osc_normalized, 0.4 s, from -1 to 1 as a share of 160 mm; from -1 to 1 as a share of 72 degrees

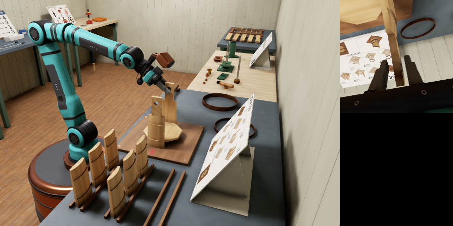R 611 16 1017, 80 9 -59, -12 99 0, 31. Base. Camera 1103 -1052 1489, -37 81 -45, 91 42 2

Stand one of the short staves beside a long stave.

[-0.181, -0.237, 0.338, 0.005, 0.102, -0.161, 0.28, 0.000, 0.000, 0.000]
